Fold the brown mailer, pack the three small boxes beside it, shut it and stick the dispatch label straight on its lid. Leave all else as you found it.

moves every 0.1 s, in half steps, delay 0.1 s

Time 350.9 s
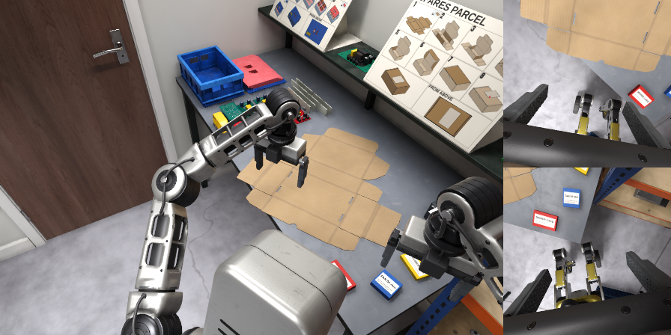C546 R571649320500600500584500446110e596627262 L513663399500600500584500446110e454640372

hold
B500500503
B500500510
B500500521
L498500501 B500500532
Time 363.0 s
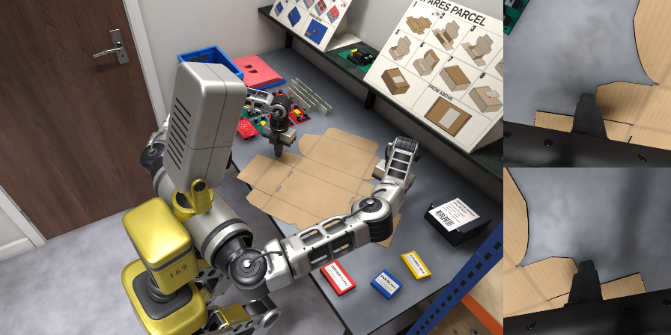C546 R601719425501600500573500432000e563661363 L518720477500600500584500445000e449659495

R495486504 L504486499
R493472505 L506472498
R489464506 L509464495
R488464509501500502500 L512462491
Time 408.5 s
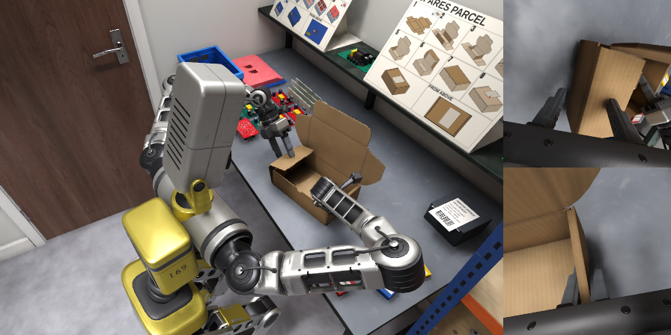C546 R567715414545580539565500424009e564647328 L524702457538582457554443438060e433658498

L528514479535494502500
L518524491535492502496
L511530500537492501500
L508530504537494503496e540460475
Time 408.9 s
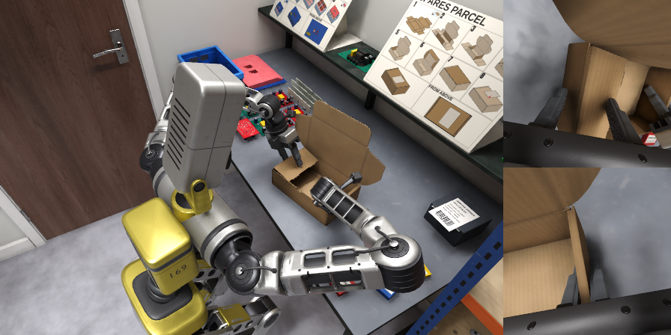C546 R567715414545580539565500424009e564647328 L530705452538590479558459429056e444651495

L504528505537494503500e540458470
L501526508537492503492
L497522510537492501500
L499520509534494500490
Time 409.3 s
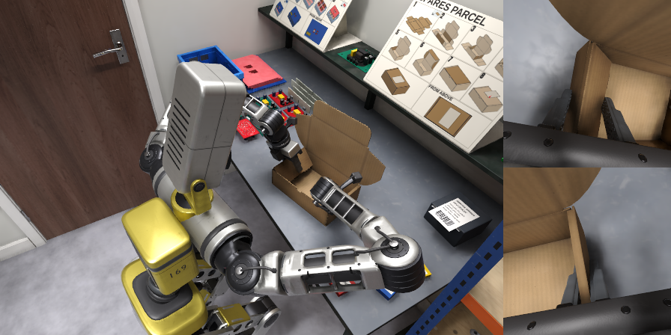C546 R567715414545580539565500424009e564647328 L530711453537593507562481424045e452643489

L498514511533494498488
L498510511530494495490
L496506512519496495487
L495506510506498498490
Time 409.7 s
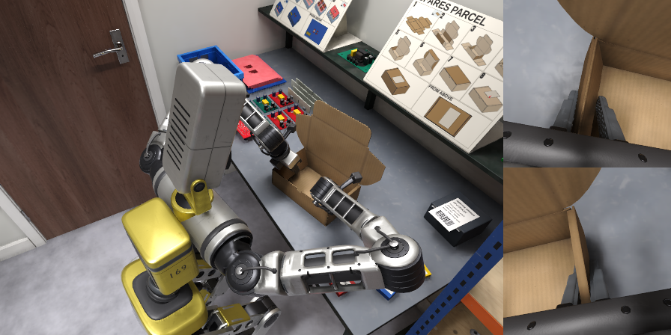C546 R567715414545580539565500424009e564647328 L530713455538587531565498424027e459638482

L495506510500500500490
L495506510502500499490
L502500512510500492500
L507496512515500484495
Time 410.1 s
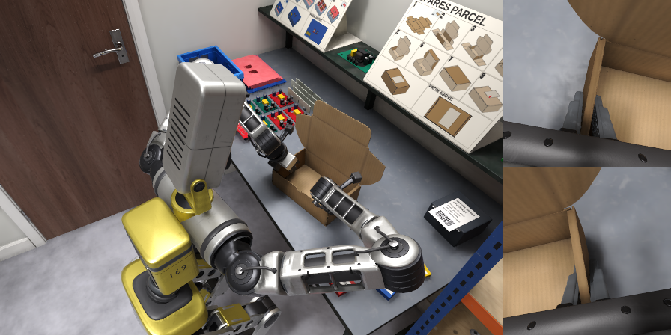C546 R567715414545580539565500424009e564647328 L529714456540585534566499425013e459638483

L506494511512500487500
hold
hold
hold
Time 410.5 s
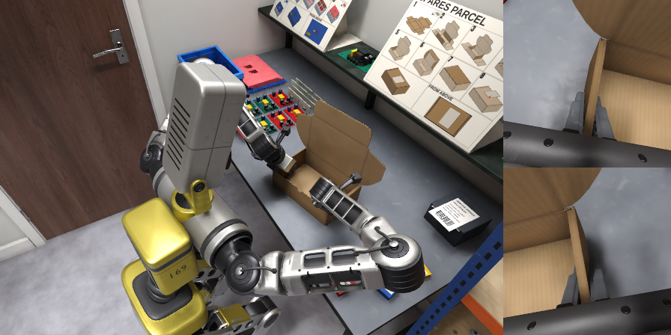C546 R567715414546580539564500423009e564647328 L529713457546580539565500424010e459637482

L503498507
hold
hold
hold
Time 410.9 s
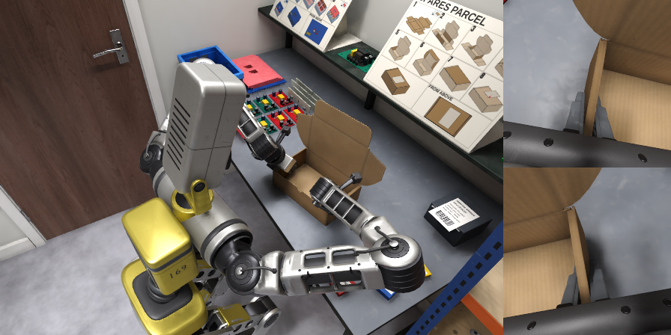C546 R567715414546580539564500423009e564647328 L529714457546580539565500424009e460637482

hold
hold
hold
hold
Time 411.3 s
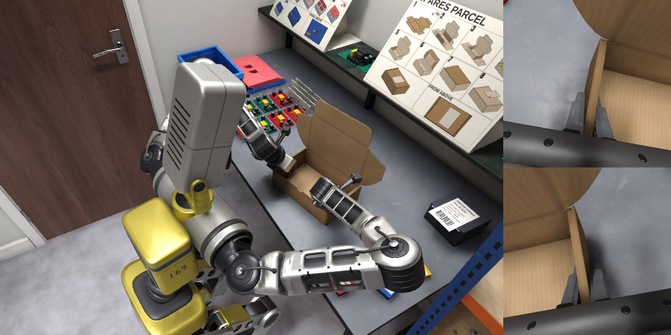C546 R567715414546580539564500423009e564647328 L529714457546580539565500424009e460637482

hold
L504500505
L503504503
L505514502501498497496
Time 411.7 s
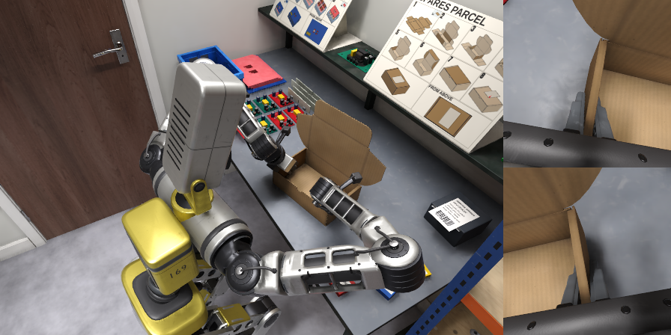C546 R567715414546580539564500423009e564647328 L529714457546580540565500424009e460637482

L503522501501498497509
L503530501
L503536501
L503534501502500499507
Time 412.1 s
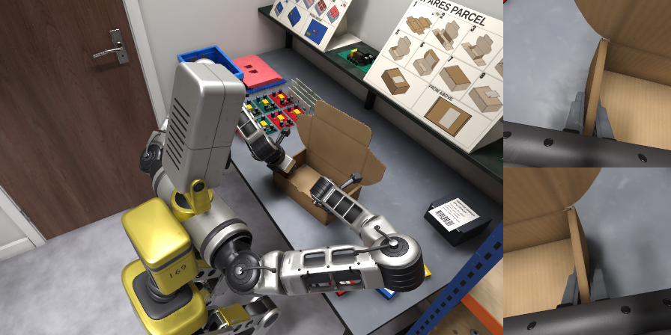C546 R567715414546580539564500423009e564647328 L529714457546579540566499425010e460638482

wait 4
L503530503504500499524
hold
hold
hold
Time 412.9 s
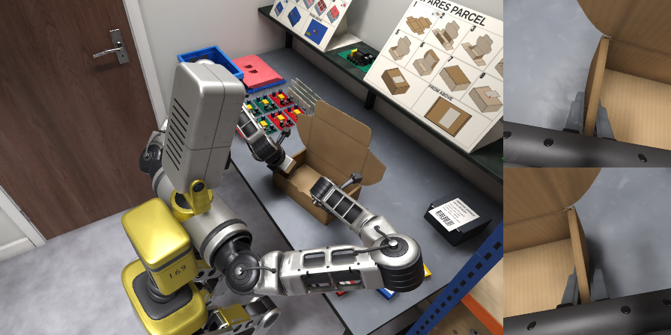C546 R567715414546580539564500423009e564647328 L529715457545580539566500425010e461638482

hold
hold
L502528506511500502500
L496530512524500512500e542496469
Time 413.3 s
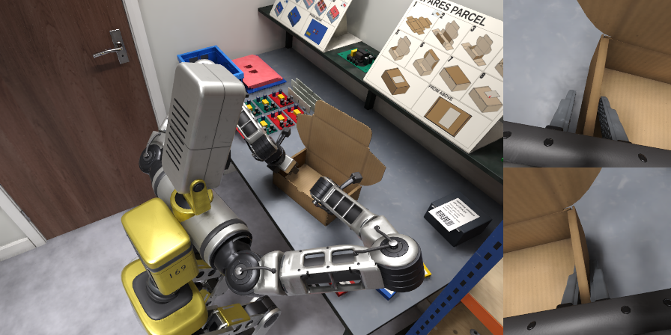C546 R567715414546580539564500423009e564647328 L529715457545581538566499424034e460638482

R501514502503498497527 L496528512526500514500
L499528509517498506500
hold
R502516499503498497500
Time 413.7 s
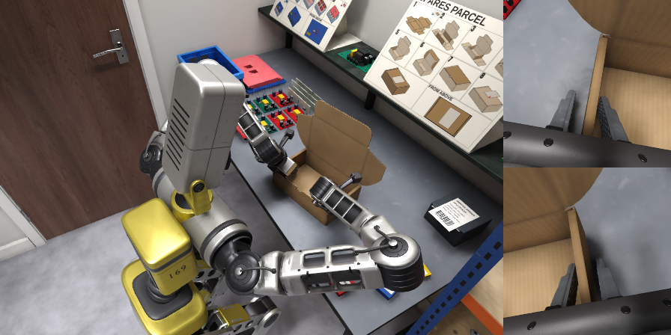C546 R567715414546580539565500424036e564647328 L528715458539580546564512424034e464636478

R501508497500498500500 L503522503503498497505
R500494494494498507500 L504512499493498494500
R499486496494498507500 L505498496488496492497
R500486500 L505484496486496492500
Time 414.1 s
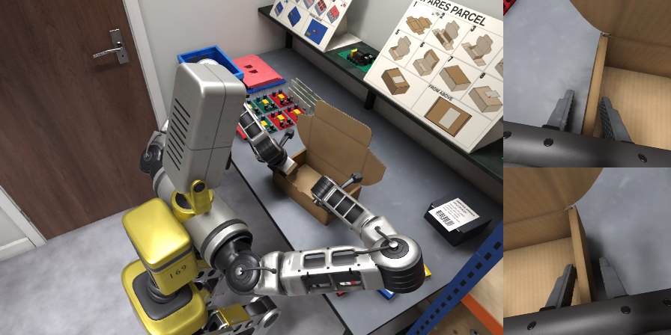C546 R567715413543582538565500424036e563647327 L528715457539582542564509424039e462636480

R500496500500500500500 L505480496489498493500
hold
hold
hold
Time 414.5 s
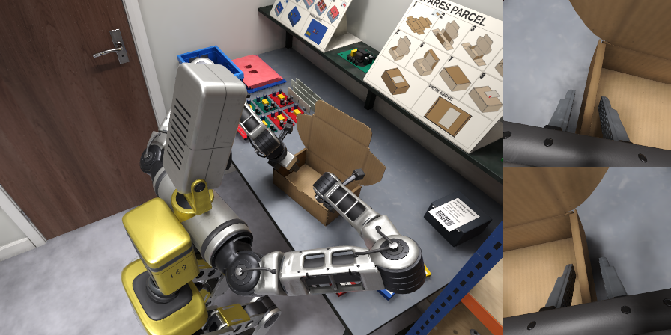C546 R567713413542583537566500425036e563646327 L529713457542583537566500425036e459637482

hold
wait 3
L500504500
hold
hold
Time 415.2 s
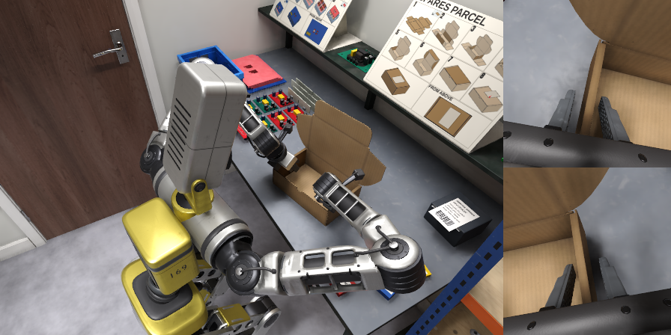C546 R567713413542583537566500425036e563646327 L529713457542583537566500425036e459637482

hold
R497492497 L497492497
R494478496 L494478496
R490456491e486474486 L490456491
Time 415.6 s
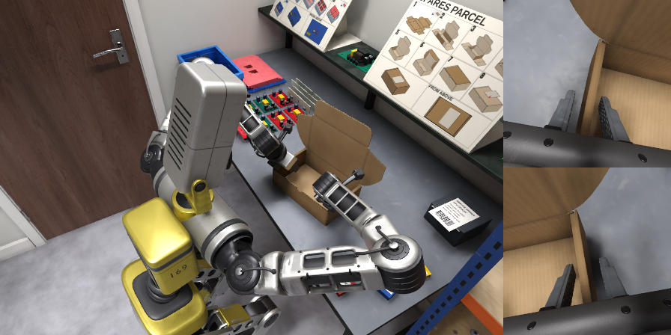C546 R566711413542583537566500425036e563645326 L529712456542583537566500425036e459636482

R487440488 L487440488
R484430485 L484430485
R486436480498500501540 L481432488498500501500
R504466454495500504540 L470444500491502510500
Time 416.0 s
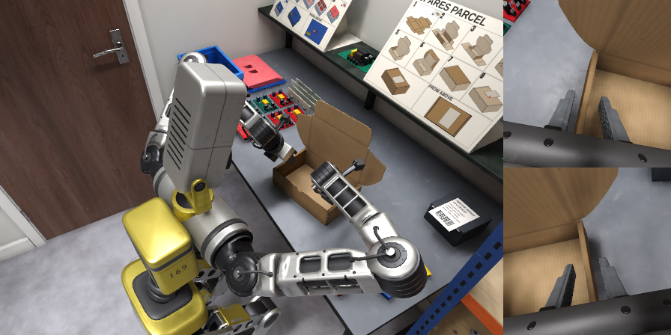C546 R564698410542583537566500425036e560640322 L526698454542583537566500425036e454631481

R521500426493502509540 L459458515484502519500
R531516412490502512514 L454466526482500520500e442504522
R532516409490502512500 L451468533485498516500
R530516410489504511500 L447468547490494508500
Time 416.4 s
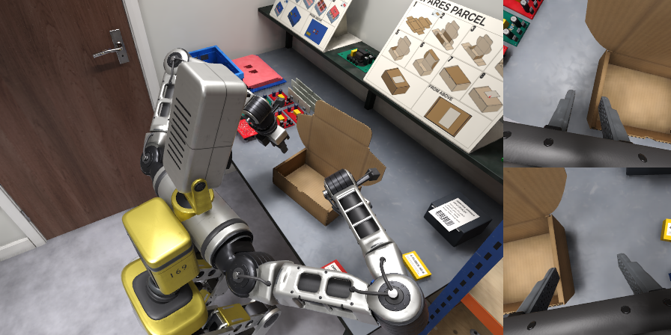C546 R568697394537587532565500424086e557645307 L517689457532591527565499424036e442630484

R530516410489504511500 L445468559496490500500
R530514410489502511500 L445468563498486494500
R531516407490502512500 L445468565500486494500e418526514
R532516409490502512500 L445470565500486494500e422530508
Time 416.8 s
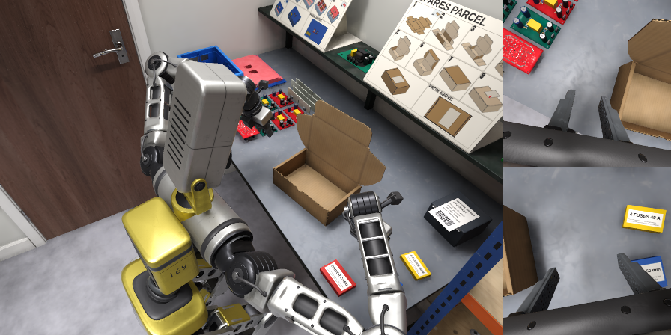C546 R574700375530592525564500423086e552658291 L505682470531592525571495430036e426635489

R532516409489504511500 L450472561500488494500e432532506
R532514409489504511500 L469482537499492496500
R530514414491502510500 L490494512
R520510445494502507500
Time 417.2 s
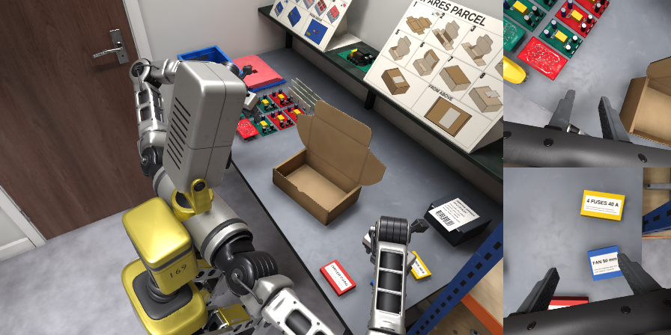C546 R581704355522596519563501422086e544670281 L496677480533591526575492435036e412641490

R508504480496502501500
hold
hold
L500500500
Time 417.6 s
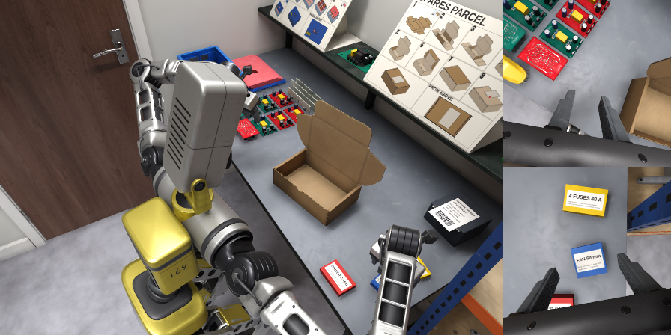C546 R582705350520597516562500422086e542674279 L496677480532591527575492435036e412641490

hold
R501498502
L501498502
hold
hold
